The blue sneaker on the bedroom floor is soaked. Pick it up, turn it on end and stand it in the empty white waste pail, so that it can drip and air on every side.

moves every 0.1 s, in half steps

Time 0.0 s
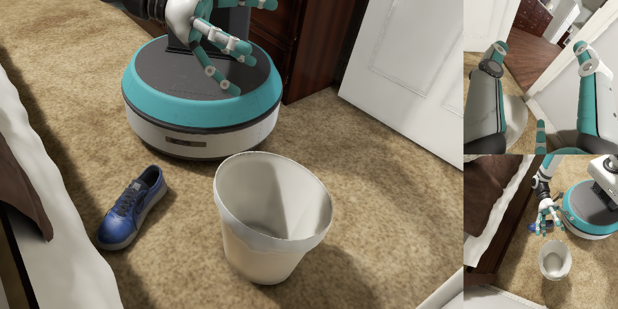C545 R512564384593519470465533412158t500410647i585472647m553573647r447573647l415472647e469472463

R499498502
R494510507502498509500t500504500i496501500m498497500r502497500l504501500
R484532514504494522500t500507500i493502500m496494500r504494500l507502500
R473552523505488535500t500510500i491503500m494492500r506492500l509503500
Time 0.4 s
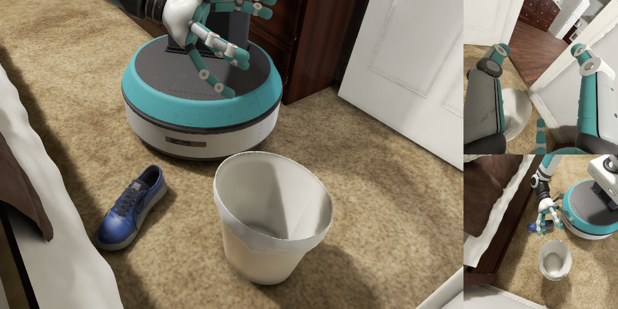C545 R510570386592530473464531412153t500416647i580474647m550568647r450568647l420474647e469471464

R467566530505484543500t500510500i491503500m494492500r506492500l509503500
R461576535505482543500t500509500i490503500m494492500r506492500l510503500
R456582538505482541500t500506500i490504500m494491500r506491500l510504500
R454586539506480537500t500505500i491503500m495492500r505492500l509503500
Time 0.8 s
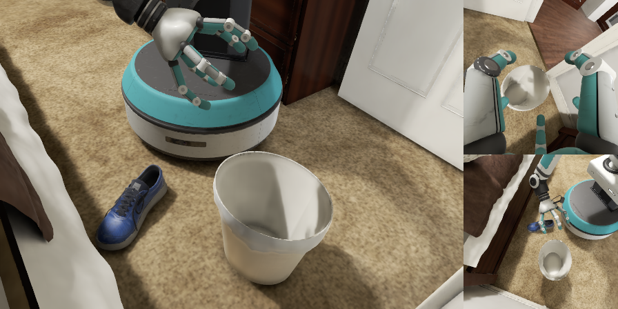C545 R501588394581557486468523408128t500426647i568478647m542558647r458558647l432478647e467472464

R456584539505480533500t500505500i496501500m498497500r502497500l504501500
R455586541505480526500t500503500i500500499l500500499
R455584541504478522500t500503501i489503500m493491500r507491500l511503500
R453586541505478518500t500498500i499500500m499500500r501500500l501500500
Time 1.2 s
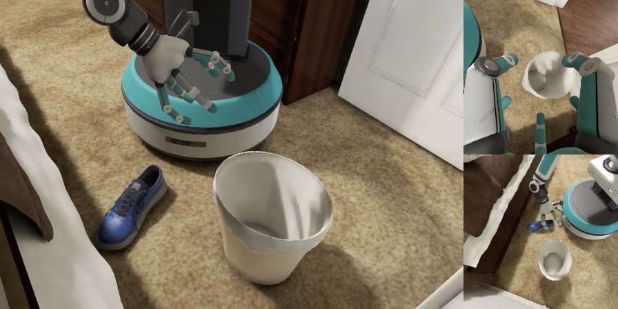C545 R491608403570572501480521404116t500431647i561480647m538552647r462552647l439480647e464477458

R453584541504478516500t500501499m500500499r500500499
R455584543504480516500t500503499i498501500m499498500r501498500l502501500
R455584543504480516500i501500500m501501500r499501500l499500500
R455584543504478516500i501500500m501501500r499501500
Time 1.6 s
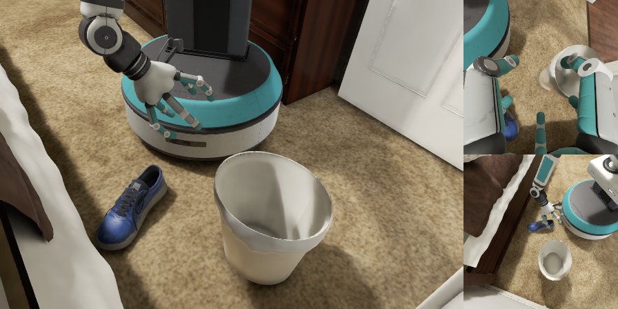C545 R480627413560579514493523403115t500433647i562480647m538552647r462552647l438480647e459487451

R453584543501478517500
R453584541501480519500
R453584541500480521500
R454584539498478522500
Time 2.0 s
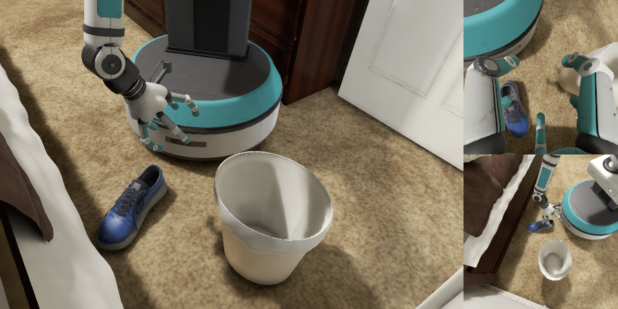C545 R469646422546586523505523403117t500433647i563479647m539554647r461554647l437479647e455498446

R452584538495478526500
R452586538491480531500
R452586536486480536500
R453580533480480536500
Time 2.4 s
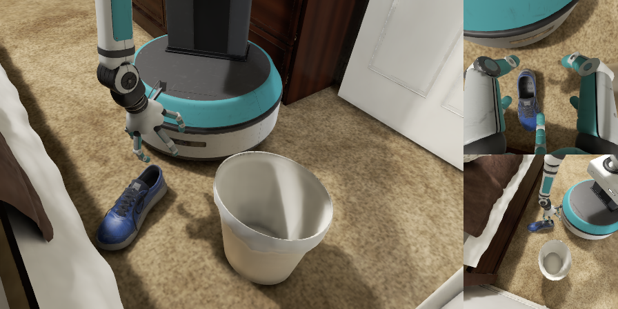C545 R458666430522595521516517403118t500433647i563479647m539554647r461554647l437479647e454507442

R456574529476482533500
R464562523475486528500
R472548519477490523500
R482530512484494514500
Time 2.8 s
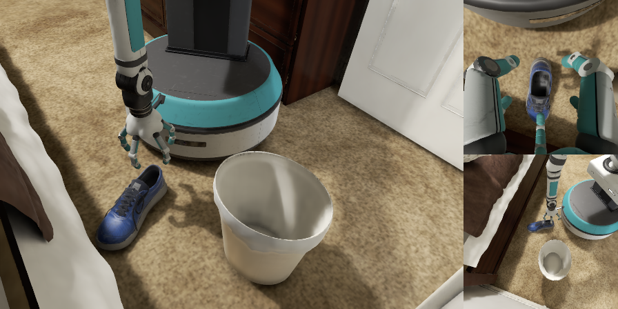C545 R450679434502600506524505403118t500433647i563479647m539554647r461554647l437479647e452514440

R495512505
R500500500498500501500
hold
hold
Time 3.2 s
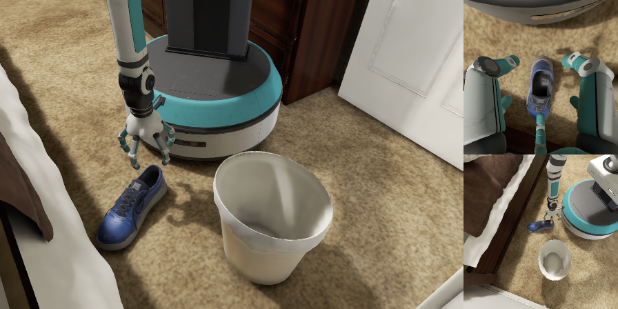C545 R449680434501600503524503403118t500433647i563479647m539554647r461554647l437479647e452516440

hold
hold
R499496502
hold
hold
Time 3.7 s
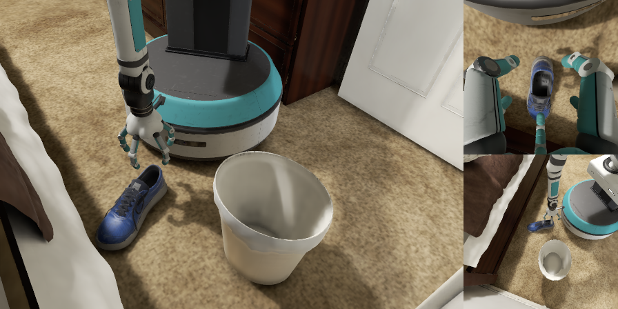C545 R449679434501600504524503403118t500433647i563479647m539554647r461554647l437479647e452515440

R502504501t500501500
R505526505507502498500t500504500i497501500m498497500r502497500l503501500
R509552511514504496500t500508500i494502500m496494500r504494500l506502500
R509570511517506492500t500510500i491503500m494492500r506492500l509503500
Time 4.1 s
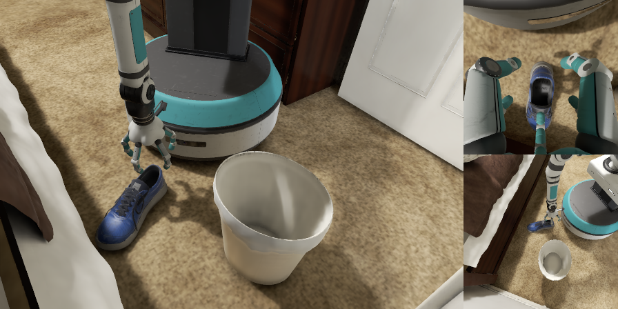C545 R451687436504599510522509403108t500439647i560480647m537550647r463550647l441481647e452522438

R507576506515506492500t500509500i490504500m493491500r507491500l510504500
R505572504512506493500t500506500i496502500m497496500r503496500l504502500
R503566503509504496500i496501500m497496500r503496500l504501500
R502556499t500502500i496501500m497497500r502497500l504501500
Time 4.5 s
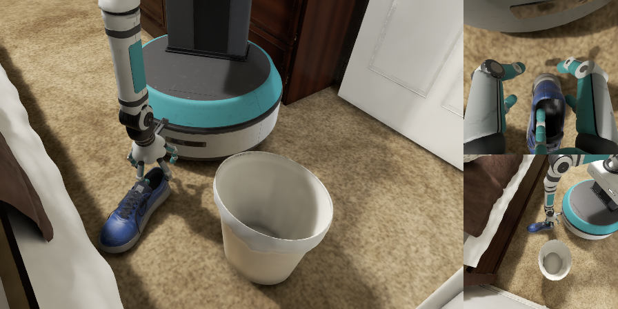C545 R452703437508598519519517403092t500446647i553483647m533544647r469543647l448483647e451539437

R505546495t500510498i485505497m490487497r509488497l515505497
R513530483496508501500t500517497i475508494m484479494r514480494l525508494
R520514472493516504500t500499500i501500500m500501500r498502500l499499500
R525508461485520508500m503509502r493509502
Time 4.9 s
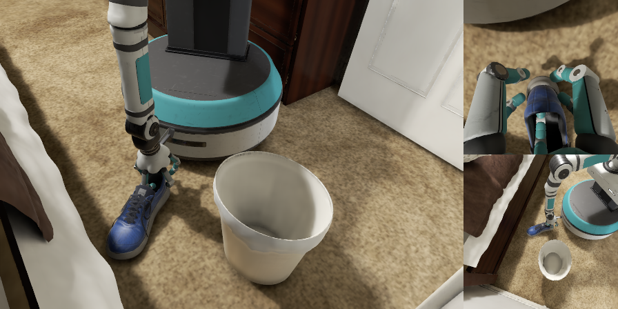C545 R456709432507599514512513402070t500454645i540487645m527533645r476533645l461487645e454546436

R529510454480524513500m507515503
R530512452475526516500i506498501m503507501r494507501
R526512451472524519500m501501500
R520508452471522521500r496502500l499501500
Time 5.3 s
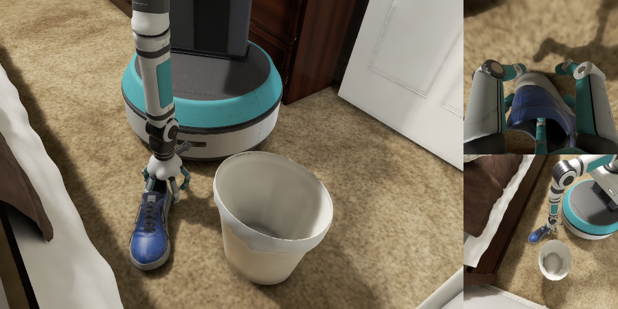C545 R461712422495600495493495400088t500448646i549484647m531543647r471542647l449481646e464548433

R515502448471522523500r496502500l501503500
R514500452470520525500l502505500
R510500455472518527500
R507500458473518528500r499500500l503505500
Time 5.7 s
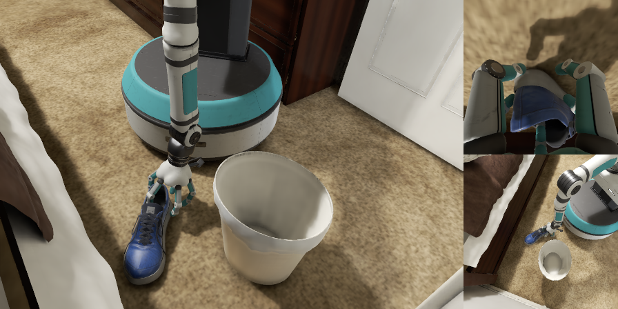C545 R463712412474594477482472406090t500448646i549484647m531543647r469544647l448482647e478551432

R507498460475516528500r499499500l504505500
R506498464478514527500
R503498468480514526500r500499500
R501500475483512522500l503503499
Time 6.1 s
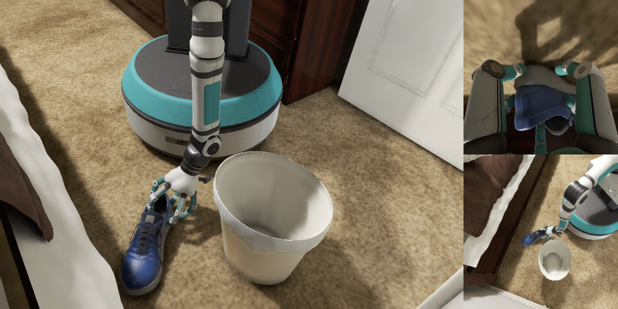C545 R464712404453582467479453414089t500448646i549484647m531543647r469543647l450484647e491558433

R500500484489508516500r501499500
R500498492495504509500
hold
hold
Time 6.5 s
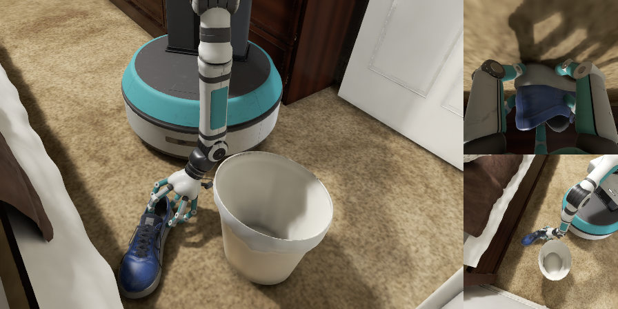C545 R463712402447578466480449416088t500448646i549484647m531542647r470542647l451485646e495562435

R500496508500484500500t500498500i502499500m501501500r499502500l500501500
R498492516500466500500t500497500i504499500m501502500r498503500l498500500
R497494518500458500500l496498500
R497496518500454500500i502499500m501502500
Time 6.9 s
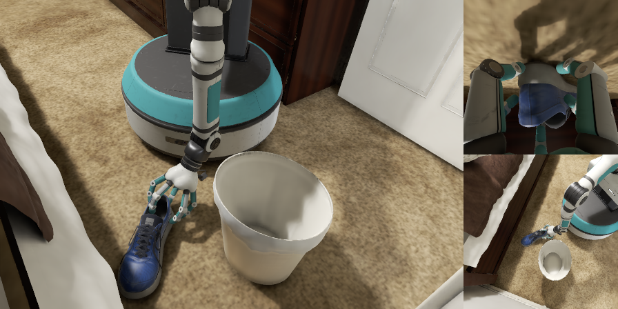C545 R463711405457578454501450414093t500445646i552483647m532544647r468544646l449485646e491561434

R494500513498452499500l497498500
R492502508499452498500
R491506504501454498500
R492506500500456500500
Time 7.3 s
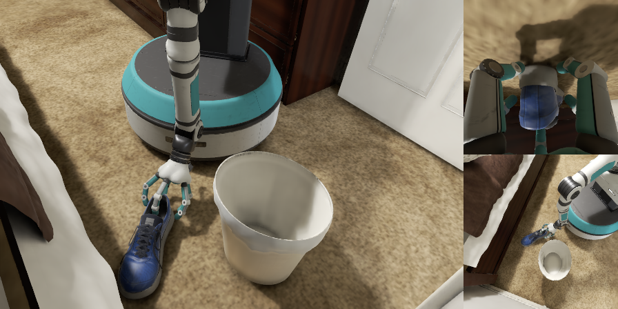C545 R462712406476578442531450419094t500445646i552483647m532545646r468545646l447484646e478562434

R490506497500462500500
R491506495500470500500
R493502496498484499500
hold
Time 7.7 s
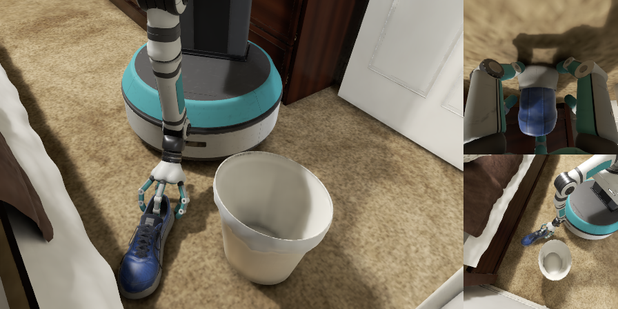C545 R461713405487578438545449426094t500445646i552483647m532545646r468545646l447484646e468563435

R500498500
hold
R500500500500498500500t500502500i498501500m499499500r501498500l502500500
R492500498t500505500i495502500m497496500r503496500l505501500
R487498496500496500500t500508500i492503500m495493500r505493500l508502500
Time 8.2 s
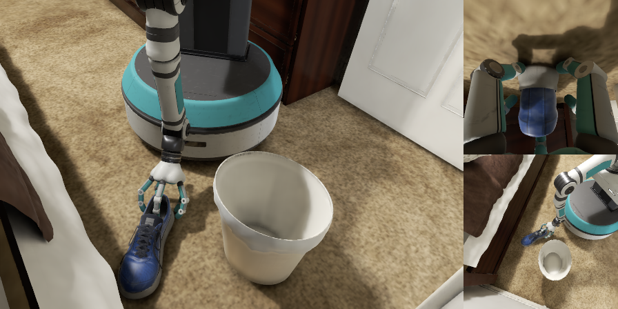C545 R460713405487578438545449427091t500447646i551484647m532544647r469543647l449484646e467563436

R490498497t500510500i490503500m494491500r506491500l510503500
Rt500499500i489503500m493490500r507490500l511503500
Ri501499500m493490500r507490500l511503500
Rm493490500r507490500l511504500
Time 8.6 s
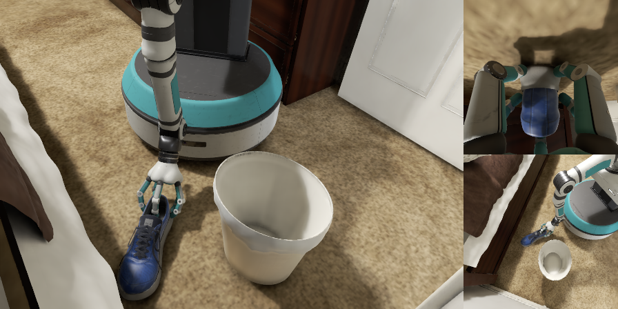C545 R459713404488578438546449427072t500449646i544486647m524533647r476533647l461487646e465563436

Rm493491500r507491500l511504500
Rm500501500r507491500l498500500
Rm500501499r507491500
Rt500507499i489503498m492490496r504495497l511504496
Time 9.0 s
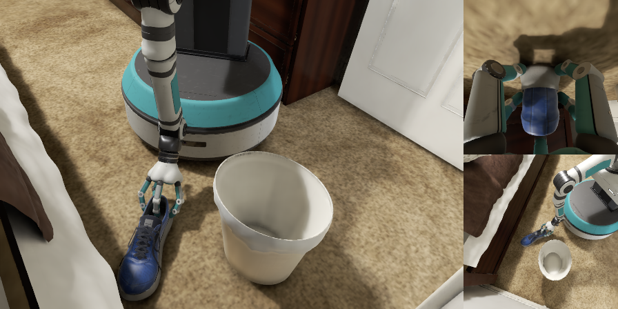C545 R459713404488578438546449427063t500448646i548485647m523531647r484522647l462487647e465563436

Rt500514497i480506494m486482491r507490492l522507492
Rt500518496i474508492m483477488r510486489l528509489
Ri478507493r508489492l527509488
Rm484478488r504494496
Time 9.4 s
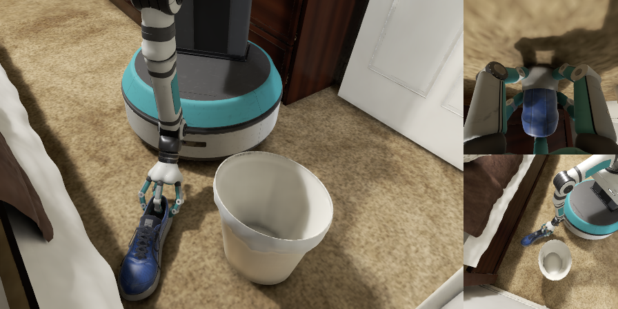C545 R459714404488578438546450427045t500455645i540488645m520529646r493510638l465489646e465563436

Ri480504494m485477488r501499500
Rm486478488
Rr501499499
R500496500i482504494m488479489
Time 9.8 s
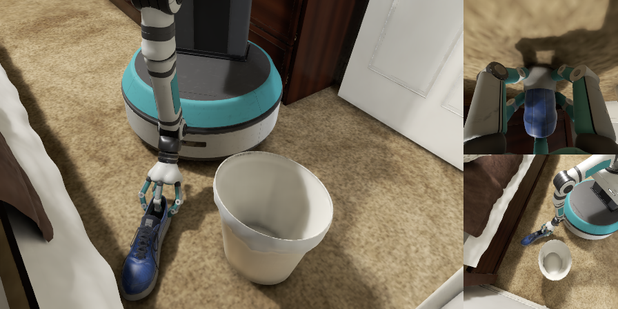C545 R459714404488578439546450427042t500456645i538489645m518527646r494510638l467491646e465563436

Rr501498499l523505490
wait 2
Rl521504491
Ri485503495m491482490r500499499
Rl520503491
Rm492484491
hold
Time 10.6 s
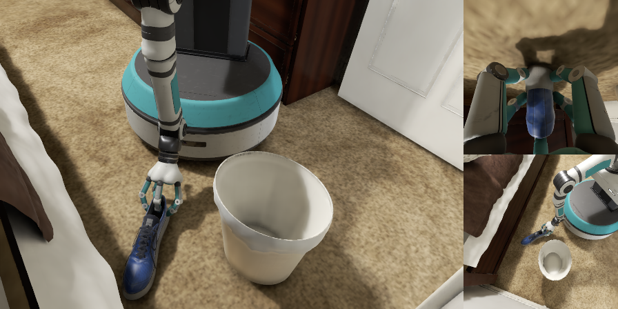C545 R459713404488578439546450427038t500457645i536489645m516522645r494509637l470492645e465563436

Rl519502492
Rm492486492
R500494500t500511497l519501492
R505478497499504496500
R508460494500508494500
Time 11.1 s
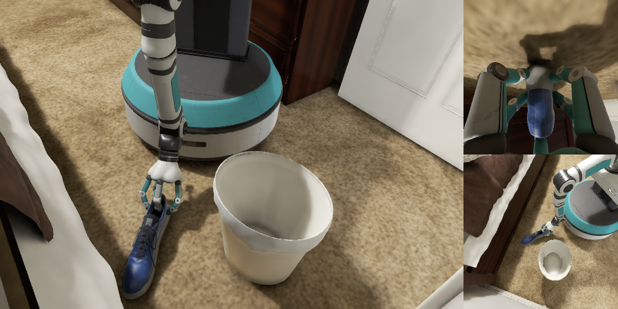C545 R460711404489579439544449426037t500458645i535489645m516521644r494509637l472492645e465561435

R513438491498512491500m492487493r500499499
R517420492497514487500r501497498
R521406491498518485500i487500496m491489493r502495496l516503492
R522398494496520484500r503495496
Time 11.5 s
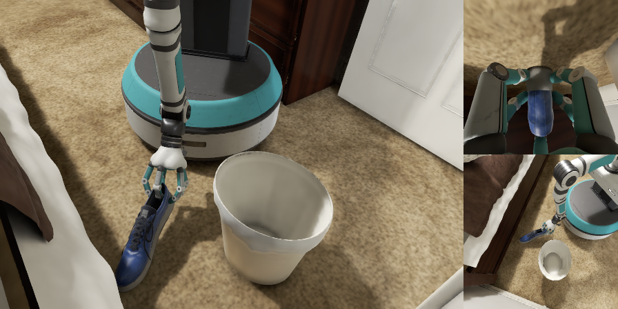C545 R464693402489580441529446421037t500459645i535490644m516520644r492510638l473490645e469544432

R524394496496520484500
R524392496496520484500
R524392496494522484500m492491494l515504493
R524392494494522484500
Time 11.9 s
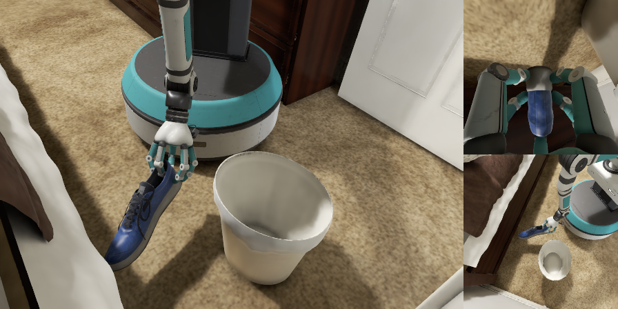C545 R469670402490580441509442419036t500459645i534490644m515520644r492510638l473491645e475521433

R524394494494522484500
R524394494494522484500i488499496m492491494r504495495
R527394493495524482500
R532394490495526482500i488498496l515505493
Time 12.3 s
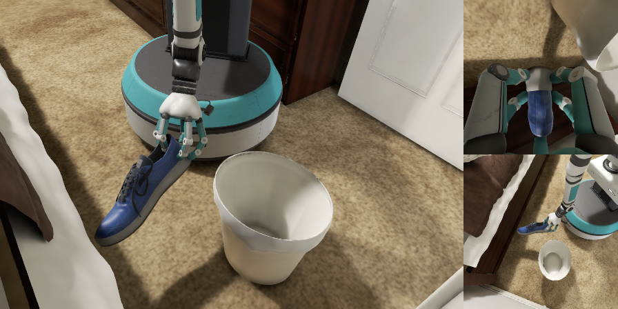C545 R475647400490580441486440421036t500459645i534490644m515520644r492510638l473491645e481497441

R537398486495526482500
R542402483493526479500
R547406480494528478500m492492495r505494495
R554410478494528476500
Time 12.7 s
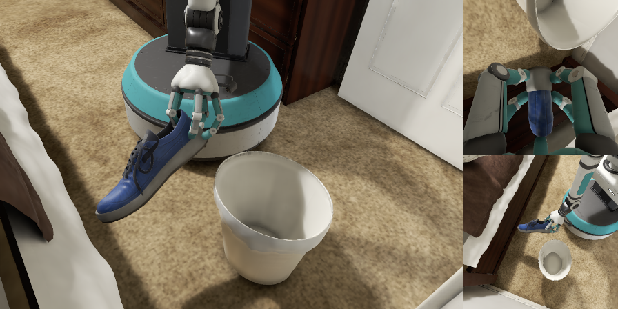C545 R485626396491580441460443428036t500459645i534490644m515520644r493510638l473491645e488478455

R558416477494526476500l515505493
R558420477494524476500r505494494
R558424477497524474500i488497497l515506493
R556426478497524474500
